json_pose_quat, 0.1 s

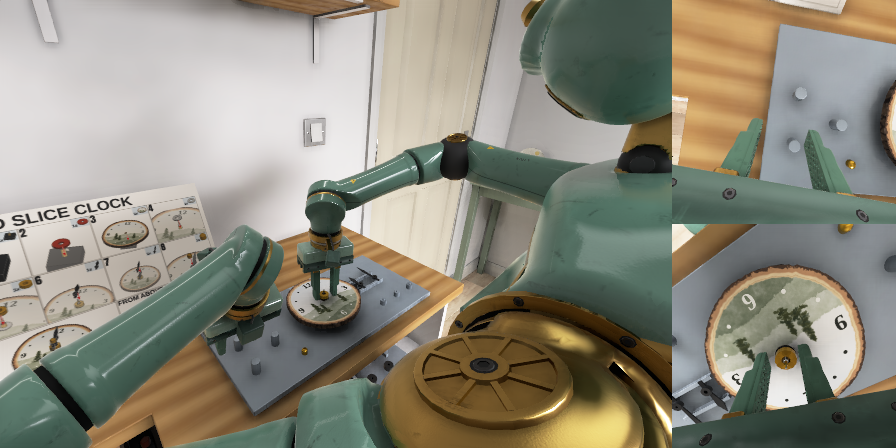R 524 -15 64, 0 0 -100, 30 95 0, 30. L 485 206 92, 40 -3 -92, -9 -100 0, 45. Base. Camera 85 354 483, 68 -61 -41, -66 -75 3
{"right": {"position": [0.524, -0.015, 0.064], "rotation": [0.000, 0.153, 0.988, 0.001], "gripper": 0.030}, "left": {"position": [0.485, 0.206, 0.092], "rotation": [0.008, 0.978, -0.042, 0.206], "gripper": 0.045}, "base": [0.000, 0.000, 0.000]}

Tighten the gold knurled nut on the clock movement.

{"right": {"position": [0.523, -0.016, 0.064], "rotation": [0.000, -0.035, 0.999, 0.001]}}
